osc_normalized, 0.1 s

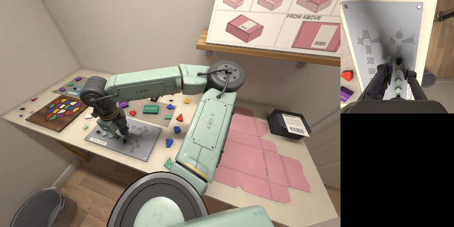R 542 139 832, 0 0 -100, -87 50 0, 24. Base. Head -11 49. Camera 233 -15 1292, 65 -13 -75, -20 -98 0

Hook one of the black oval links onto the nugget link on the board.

[0.066, -0.077, 0.018, 0.001, -0.001, 0.024, 0.60, 0.000, 0.000, 0.000, 0.000, 0.000]
